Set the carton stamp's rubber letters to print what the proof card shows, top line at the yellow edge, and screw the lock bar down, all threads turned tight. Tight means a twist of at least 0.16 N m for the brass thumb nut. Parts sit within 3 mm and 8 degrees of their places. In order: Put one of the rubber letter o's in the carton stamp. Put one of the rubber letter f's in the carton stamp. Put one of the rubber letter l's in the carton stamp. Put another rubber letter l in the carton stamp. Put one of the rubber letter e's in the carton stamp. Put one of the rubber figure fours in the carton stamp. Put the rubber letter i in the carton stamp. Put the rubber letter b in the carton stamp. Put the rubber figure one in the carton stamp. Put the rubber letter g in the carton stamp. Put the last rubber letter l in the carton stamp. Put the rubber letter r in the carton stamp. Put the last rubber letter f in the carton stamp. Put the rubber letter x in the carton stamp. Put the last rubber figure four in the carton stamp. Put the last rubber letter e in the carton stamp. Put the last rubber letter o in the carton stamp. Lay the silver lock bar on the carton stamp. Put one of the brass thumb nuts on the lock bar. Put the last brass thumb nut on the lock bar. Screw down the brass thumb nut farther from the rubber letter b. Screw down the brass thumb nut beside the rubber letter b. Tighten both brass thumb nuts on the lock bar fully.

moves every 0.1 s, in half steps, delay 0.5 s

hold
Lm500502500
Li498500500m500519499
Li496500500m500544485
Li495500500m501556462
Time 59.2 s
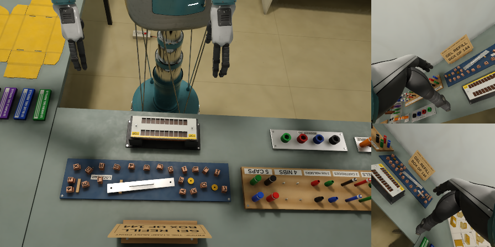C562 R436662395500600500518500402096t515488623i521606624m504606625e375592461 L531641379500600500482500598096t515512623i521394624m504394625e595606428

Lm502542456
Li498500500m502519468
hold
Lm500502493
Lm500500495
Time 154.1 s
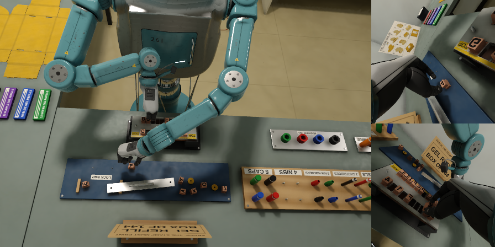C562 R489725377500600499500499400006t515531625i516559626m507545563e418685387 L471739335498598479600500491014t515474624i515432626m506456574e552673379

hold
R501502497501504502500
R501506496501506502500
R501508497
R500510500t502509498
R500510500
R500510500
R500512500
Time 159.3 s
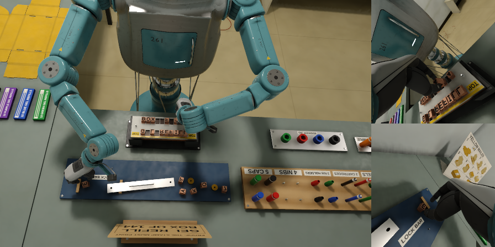C562 R432738317500600500405500468014t515526624i515568626m506544574e416681386 L515723375479598501502501400006t515469624i516440625m507456563e583671381

hold
hold
L498500501498500501500
L498502501494498502500
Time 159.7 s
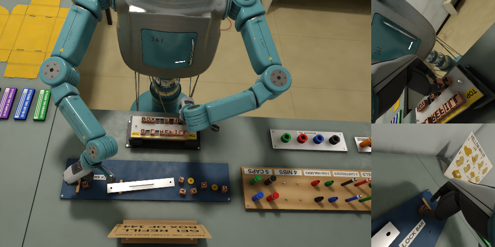C562 R432739316500600500405500468014t515526624i515568626m506544574e417682386 L517726377479598501500502400006t515469624i516440625m507456563e586672382

L499506503494498502500
L501510502
L500512500
L500512500
L500512500
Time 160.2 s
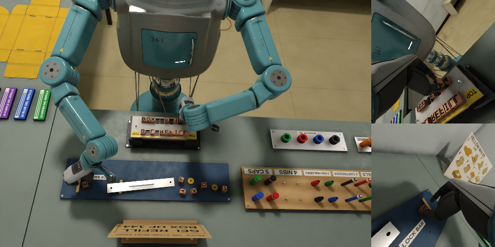C562 R432739316500600500405500468014t515526624i515568626m506544574e417682386 L517726378479598501501501400006t515469624i516440625m507456563e586672382

L500512500
L500512500
L500512500
L500512500
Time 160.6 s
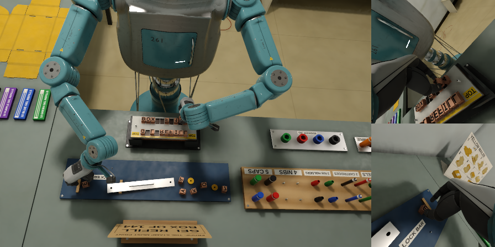C562 R432739316500600500405500468014t515526624i515568626m506544574e417682386 L517728378478598498501499400006t515469624i516440625m507456563e587673383

L500512500
L500510500
hold
hold
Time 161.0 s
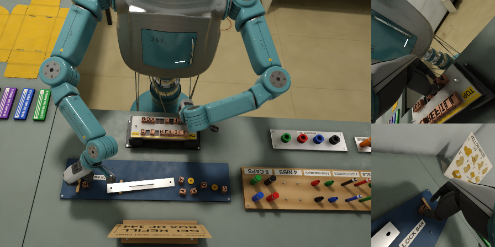C562 R432739316500600500405500468014t515526624i515568626m506544574e417682386 L517730378478598499501499400006t515469624i516440625m507456563e586674383

hold
R500508500 Lt500496499i500504499
R500518500 L500502500t500499500i500501500
R500526500500498500500 Lt500501500i500499500
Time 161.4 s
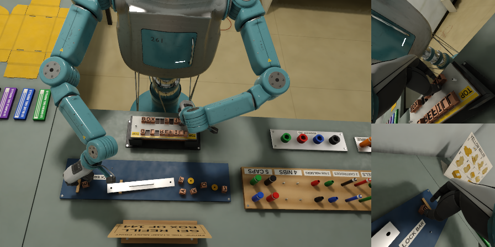C562 R432739316500600500405500468014t515526624i515568626m506544574e417682386 L517732378478598499501499400006t515469624i516440625m507456563e586675384

R500530500t500502500i500495499 L500500500t500502500i500498500
R500528500t500504500i500493499 L500498500t500502500i500498500
R502520499i500494500 L500494500t500499500i500501500
R500510500t500504500i500496500 L500484500t500504500i499495500m500500501
Rt500503500i500496500 L500476500t500503500m500502503e506482498
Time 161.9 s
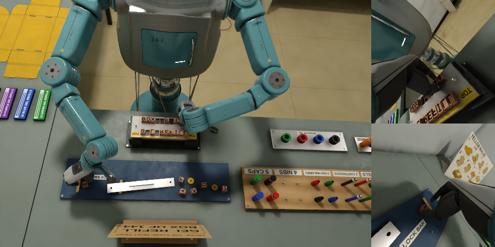C562 R432741316500600500405500468014t515526624i515568626m506544574e417682386 L517733378478598499501499400007t515469624i515440626m507456563e586675384

Rt500499500 L502466493500498500500i500495500m500501507e507476495
R500498500t500502499i500496499m500500499 L507460483500492500500m500500505
R500486500t501507498i501493498m500500497 L517472458500474500500m500500503
R500470500500498500500t501508498 L527488433500454500500m500498504
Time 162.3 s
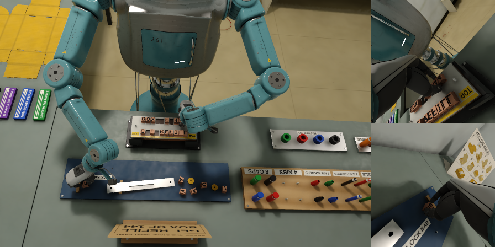C562 R432746316500600500406500467009t515529624i515562625m507544574e418685387 L517732378478598499501499400009t515471625i516438626m507456563e586675384

R503444501500488500500t501508498i501493498m500500497 L531498421500436500500
R505426502500474500500m500500497e456464503 L532502418500428500500m500499504e538496516
R507426508500446500500m500500497 L531506416500426500500e534494517
R514438514500418500500m500500497 L531510416500426500500e529498515
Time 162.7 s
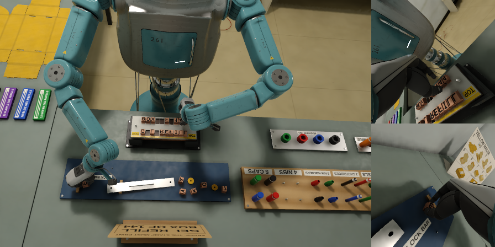C562 R432746316500600500406500467008t515529624i516560626m507544574e418685387 L517725376478598498504499400014t515474625i515433626m507457568e587671383

R523450522502402499500m500500497 L531516416500424500500m499501501e524504515
R531462527503400501500 L532522418500424500500e522508513
R537474531500398500500m500500497 L530528419500426500500e515508512
R538484535500398500500 L529534421500426500500e510510509
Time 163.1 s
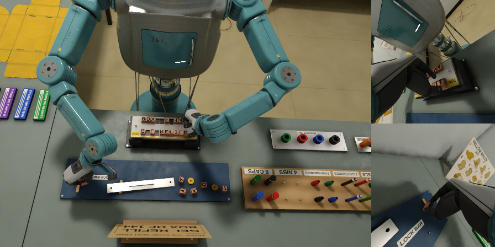C562 R432736317500600499409500459006t515531624i516559625m507544571e413680387 L523724360481598489544499410015t515474624i515433626m507456572e594670386

R541490536501398497500m500500497 L526536425500428500500e505510507
R543496537501398497500 L524538432498434501500e501506502
R543498536501400497500 L519534442498450501500e493508498
R541500536499400498500m500501498 L515526454498468501500
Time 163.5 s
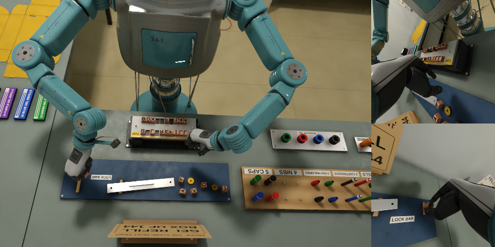C562 R437725321499600500453500412006t515531624i516559625m507544567e396674395 L530727342489598482585499447015t515474624i515433626m506457574e599671388

R541500536499398498500 L512518468500484500500
R543500536502398499500 L508512480
R545500535502398499500 L503506490
R545500535501398497500
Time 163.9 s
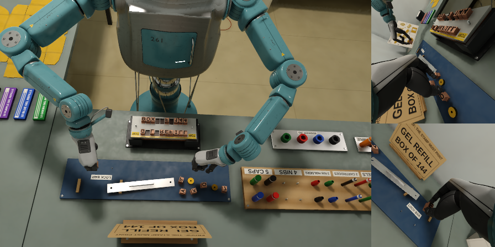C562 R445722329499600500525500403006t515531624i516559625m507544564e386670403 L537735326499598480600500496015t515474624i516433626m506457574e600673389

R543500536501398497500
R543500537502398499500
R543502537500398500500
R543500537500398500500e580498450
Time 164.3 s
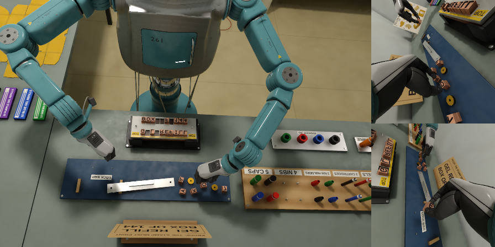C562 R454722337499600499583500444006t515531624i516559625m507545562e386669402 L539739319502598480599500511015t515474624i516433626m506457574e597675388

R543500537500400500500e583494453
R543500537500400500500e588492455
R541502536500400500500e591494463
R541500536500402500500e589492470
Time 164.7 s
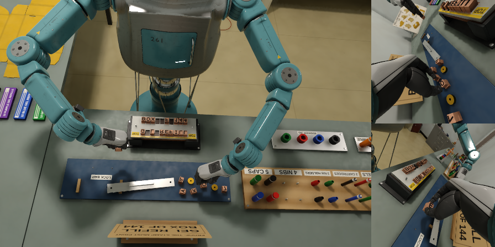C562 R463722344501600500599499515006t515531624i516559625m507545562e397672394 L539739319502598480599500511015t515474624i516433626m506457574e596675388

R542500538501416502500e577484476 L500500500500498500500
R541502536501436502500e560480483
R534508530500462500500e539490490
R529512526500484500500
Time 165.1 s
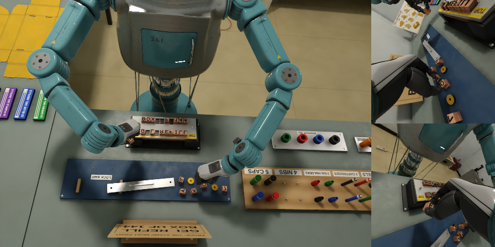C562 R472722353501600501563499577006t515531624i516559625m507545562e414672384 L539739319502598480599500511015t515474624i516433626m506457574e596675388

R516512515500496500500
R509510507
R503508503
hold
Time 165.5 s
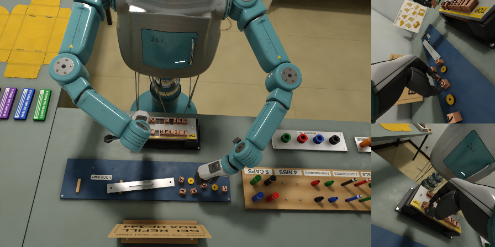C562 R481723360500600501508499600006t515531624i516559625m507545562e430669379 L539739319502598480599500512015t515474624i516433626m506457574e596675388

hold
hold
hold
hold
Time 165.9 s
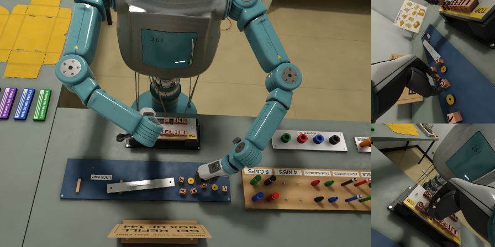C562 R485725364500600501500499600006t515531624i516559625m507545562e433670379 L539739318502598480599500512015t515474624i516433626m506457574e596675388

R499502503501502497500
R499506504
R499510503499500498500
R500510500
R500510500
R500510500
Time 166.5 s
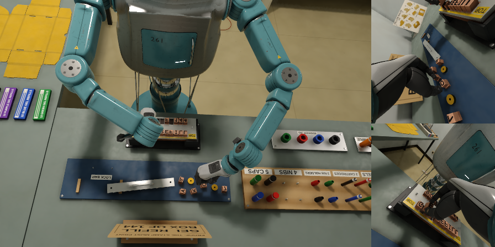C562 R485725364500600501500499600006t515531624i516559625m507545562e433670379 L539739318502598480599500512015t515474624i516433626m506457574e596675388

R500512500
R500512500
R500512500
R500510500
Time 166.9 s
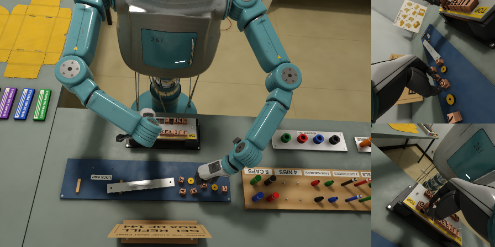C562 R485727365501600501501499600006t515531624i516559625m507545562e432671379 L539739319502598480599500512015t515474624i516433626m506457574e596675388

R500510500
R500510500
R500510500
R500508500
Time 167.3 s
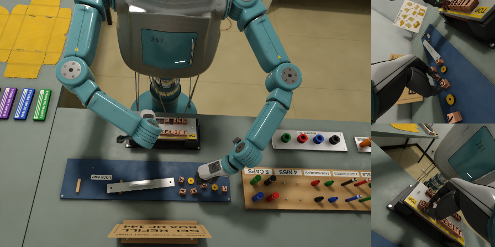C562 R485730365501600501501499600006t515531624i516559625m507545562e432673379 L539739319502598480599500512015t515474624i516433626m506457574e596675388

hold
hold
hold
R500502500t501504499i501497499 L498508501500502500500
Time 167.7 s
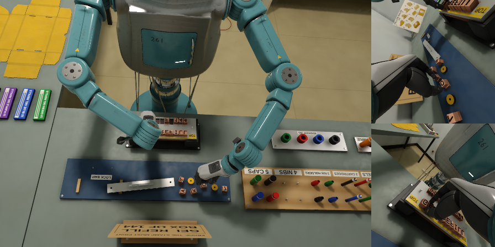C562 R485732365501600501501499600006t515531624i516559625m507545562e432674380 L539739318502598480599500512015t515474624i516433626m506457574e596675388

R500504500t500499500i500499500 L498516501
Ri500501500 L500526500
Rt500498500i500502500 L500530500t501497500i500504500
R500498500t500498500i500503500 L500526500t500494500i500506500
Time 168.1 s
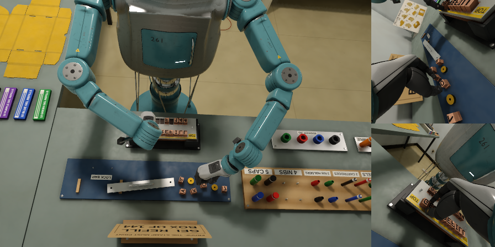C562 R485733365501600501501499600006t515531624i516559625m507545562e433674380 L539739319502598480599500512015t515474624i516433626m506457574e596675388

R500496500t500501500i499500500 L500518500i500506500
R498490501t500496500i499506500m500500501 L500510500t500495500i500507500
R500484500t500490500i500512500m500499505 L500504500t500495500i500507500
R500480500t500484500i500517500m500497505 Lt500497499i500505498
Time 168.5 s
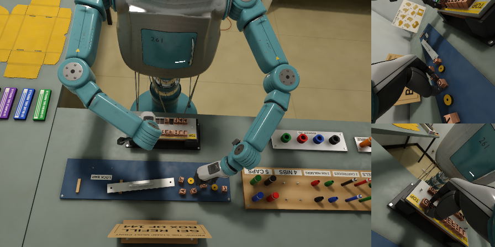C562 R485733365501600501501499600008t515529624i516560625m507545562e433674380 L539743319502598480599500511014t515474624i516433626m506457574e595676388

R501478497t500481500i500519500m500499505 L500500500t501493498i501507497m500500498
R500472489499504498500t500480500i500519500m499500506 L500490500t501491497i501508496m501500497
R499468479499512498500t500481500i500518500m499500506 L500474500t501489497i501509497
R496478465499524498500t500484500i500518499m500500505 L498446501500498500500m500500497
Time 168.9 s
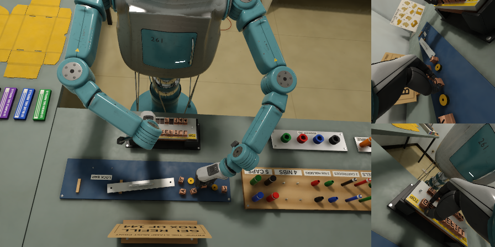C562 R485731365501600501501499600013t515527624i515564625m507545563e432674380 L539746319502598480599500511006t515469625i515439626m506457574e594679388

R497494456499534496500t500486499i500515498m500500503e495490498 L496424506500492500500t501491498m500500497e530452502
R498502454499540496500 L487414517500474500500
R496504455497542497500 L476420534500456500500m500500497
R496506459496538495500 L463444552500450500500
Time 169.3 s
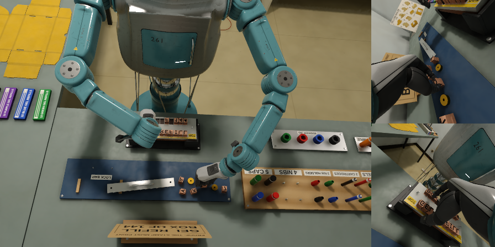C562 R485726363502600501503499600046t515505624i515588626m506544570e432672379 L539745319502598480599500511005t515468624i516440625m506457572e594679388

R497506463494534496500t500499500 L456468561501450502500m500500497e521472510
R500506464495534498500 L450484567501450502500
R499508462495538498500 L446492573501446502500m500500497
R498512458497540497500 L441498577501440502500
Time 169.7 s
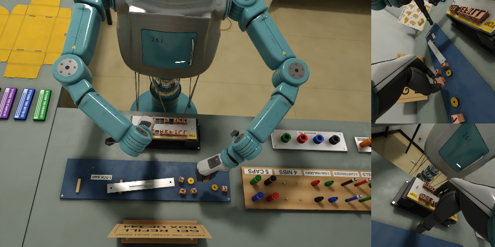C562 R484725354504600500527499596070t515489623i515605624m506544574e431670379 L537729321505598480597500524005t515468625i516440625m507456569e600670389

R495514457495542498500 L438498580501438502500
R497516456495542498500 L438500580499436503500m500499498
R500516458495542498500 L438500582498436501500
R500518458493542498500e489502504 L440500581500436500500
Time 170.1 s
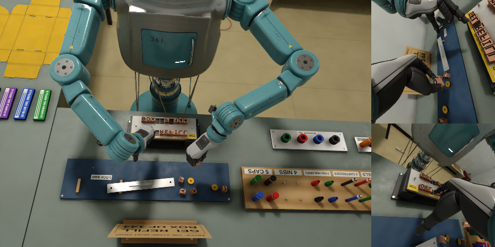C562 R484726346506600495552501586072t515488623i515606624m506544574e429671379 L529723334512598483582500557005t515468625i516440625m507456566e605662391

R498520458493544498500e484502504 L442498581500438500500
R498522458494544500500 L444500580500444500500e375518479
R498524460494542500500 L451502571499456498500e389494483
R500522460494540500500 L460504555499470498500e411480490
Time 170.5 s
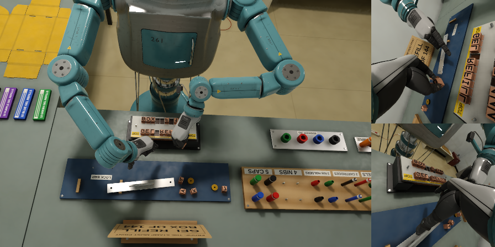C562 R483729337505599491575502566072t515488623i515606624m506544574e427672380 L516723352517598489550501587006t515468625i516440625m507456563e596668386

R500522460496538499500 L472510540500484500500e438478495
R501522461496532499500 L482512528e463480497
R500518470496518501500 L490512514e480484497
R498510482498506501500 L496510506502500499500e489488498
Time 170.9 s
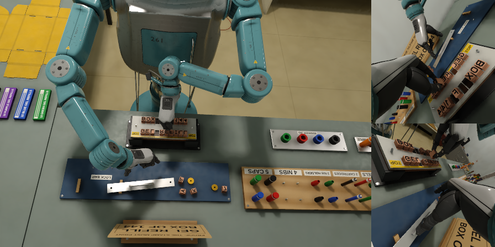C562 R483733328501599486592504539072t515488623i515606624m506544574e425673381 L504723369520598497511501599006t515468625i516440625m507455563e572675380

R500504494 L499506503
hold
R500500500
hold
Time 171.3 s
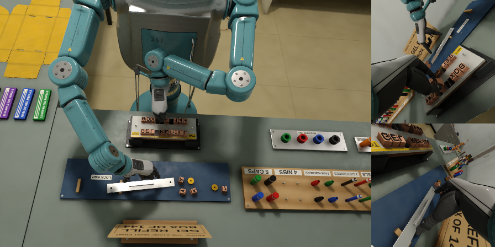C562 R483738319497598483599505515072t515488623i515606624m506544574e426675381 L498725377520598498500502600006t515468625i516440625m507455563e557671378

hold
hold
L499500498504498499500
L499502496507496495500e493490498
L499506496e491484499
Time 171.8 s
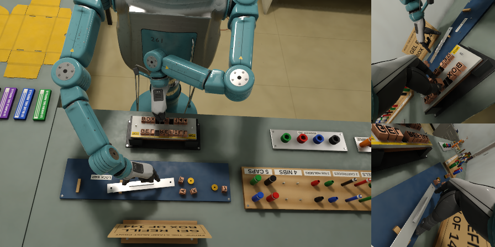C562 R482739318497598482599505514072t515488623i515606624m506544574e428676381 L498726377521598499500501600006t515468625i516440625m507455563e556669378

L499510498e493484498
L498510501e495488498
L500512500e495488498
L500512500e496488499
L500510500e496488499
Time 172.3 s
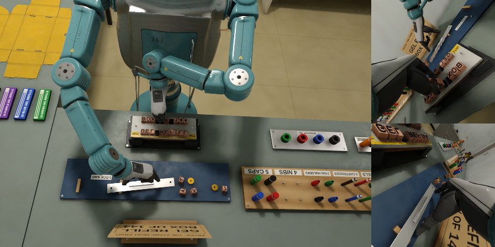C562 R483739318497598482599505514072t515488623i515606624m506544574e428676381 L498726377523597502498498600006t515468625i516440625m507455563e556669378

L500510500e496494499
L500512500
L500512500
L500512500
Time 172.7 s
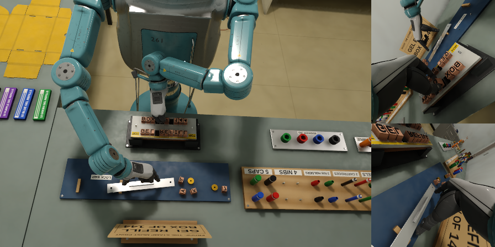C562 R482739318497598482599505514072t515488623i515606624m506544574e428676381 L498729377523597502498498600006t515468625i516440625m507455563e554666378

L500508500
hold
hold
R497510499502500495500t500503501i500499500 L500502500t500492498i501508498
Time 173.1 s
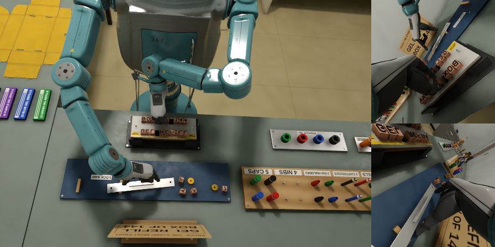C562 R483739318497598482599505514072t515488623i515606624m506544574e428676381 L498731377523597502498498600006t515468625i516440625m507455563e553665377

R495520498503500490500t500504501i500498500 Lt500496499i500503499
R496528499503500490500t500509502i500492502m500500499 Lt500501500i500500499
R498532501t500502500m501500500 Li500499500
R498530501t500505500i500491501m500500501 L500498500t501502500i500499500
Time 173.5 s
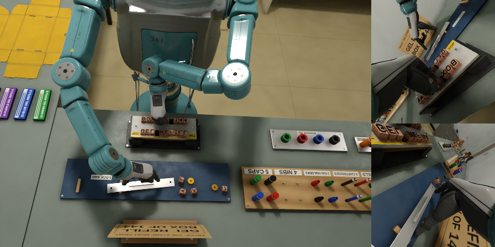C562 R482739318497598482599505514072t515488623i515606624m506544574e428676381 L498732377523597502498498600006t515468625i516440625m507455563e553666378

R500522500t500504500m500500501 L500494500t500501500
R500512500t500505500i500501500 L500484500t500502500i500498500
Rt500503501i500497501m500500499 L501474497t500507500i500492500m500500502
Rt501508502i501491502m500500497 L507464491i500491500m500501507
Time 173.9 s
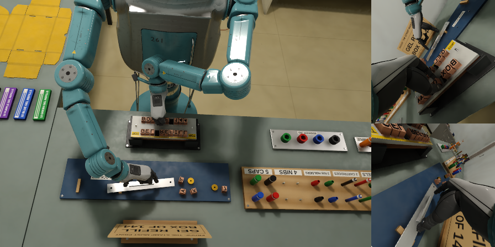C562 R482743318503599484599500514063t515494625i515601625m506544574e430678381 L498732377523597502498498600007t515469625i515439625m507455563e553666378

R500506500502500499500t501509502i501488502 L520460478m500500506
Rt501511501m500500497 L545472448501504504500m500500506
Rt500512501i500488501m500500497 L569490420501506508500m500500506e606472500
Rt501513501i500487501m500500497 L586500403500508511500e625474510
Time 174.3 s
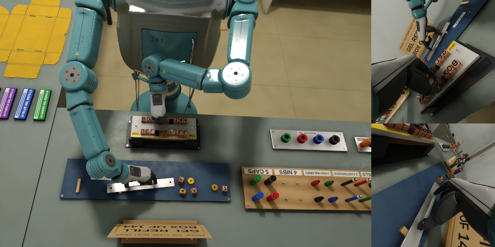C562 R482746318503599484599499514060t515496624i515598625m506544575e432680382 L498730377523597502498499600010t515471625i515437626m507455563e553665378

Rt501513502m500500497 L591506399498510511500e627484522
L590512397498510513500e618492532
R498502501i501488501m500500497 L590522397500510513500e600502536
R498492501 L588532398500510513500e583510536
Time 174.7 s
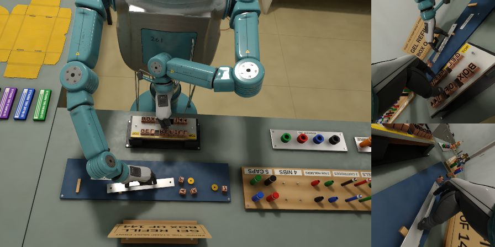C562 R482746318503599484599499514059t515496624i515596626m506544571e433680382 L504724369521598502500498600020t515477625i515429626m507456570e561660377

R498472501m500500497 L587542400498510513500e565516534
R501438502502502499500 L585544405498510513500
R506412511504502501500t500508500i500494500m500501497 L579544412500510511500
R517406541509504501500t500506499i500496500 L563538428499506509500
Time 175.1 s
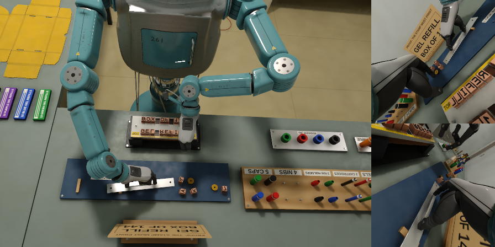C562 R482746318503599485599499514059t515496624i515595626m506544568e433680382 L523725348512599500507499600020t515477625i515429626m507456574e586657380

R528416571515508501500t499491498i499505499m500500510e434460507 L546528445499504504500
R521452558t499494499i499501499m500499511 L521514471499502503500
R509486524506502500500t499499499i499500499
R501502504t500503500
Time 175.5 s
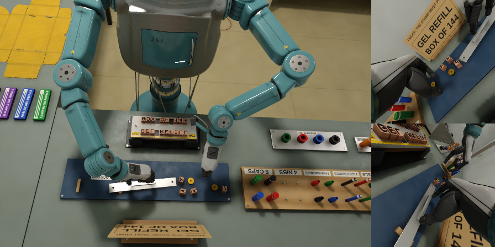C562 R482738318503599485599499513041t516508626i516584627m506544565e429678381 L541734327503600500514499599020t515477625i515429626m507456574e601659387

Ri500496500
R500500500500500500500t500504500i500495500
Rt500503500i500495500
R500500500i500495500 L500500500
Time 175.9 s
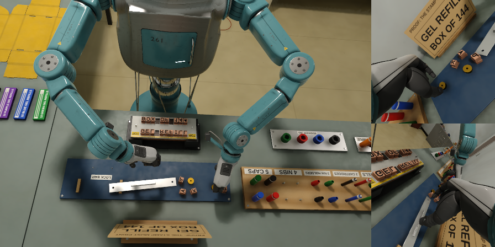C562 R486724329502600492600499509045t515504625i515585626m506543573e418670382 L549739318500600500517500598020t515477625i515429626m507456574e602662389

Rt500503500i500495500
Rt500503500i500495500
Rt500503500i500494500
Rt500504500i500494500
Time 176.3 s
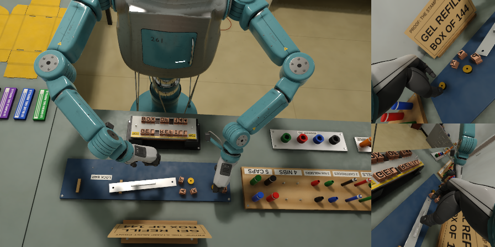C562 R486724329502600493600499509038t515509625i515580625m506544574e418670382 L549739318500600500517500599020t515477625i515429626m507456574e602663389

Rt500505500i500494500
Ri500494500
Rt500505500i500494500
Rt500505500i500494500
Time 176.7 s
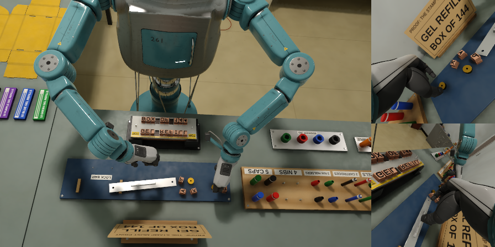C562 R486724329502600493600499509032t515512625i515574625m506544574e418670382 L549739318500600500517500599020t515477625i515429626m507456574e602663389

Rt500506500i501494500
Rt500506500i501494500
Rt500506500i501494500
Rt500506500i501494500
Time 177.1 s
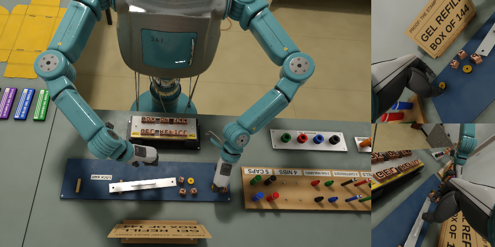C562 R486724329502600493600499509023t515517625i515567626m506544574e418670382 L549739318500600500517500599020t515477625i515429626m507456574e602663389

Rt500507500i501494500
Rt500507500i501494500
Rt500506499i500495499
Rt500507499
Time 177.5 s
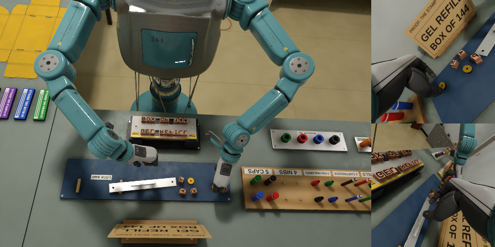C562 R486724329502600493600499509013t515523625i516560626m506544574e418670382 L549739318500600500517500599020t515477625i515429626m507456574e602663389

Rt500504500i500502500
R501506496t500497500i499513500 L503502497
R498514490498498501500t500489500i499518500 L506504494
R498526484494498502500t500484500i499521500 L507506491
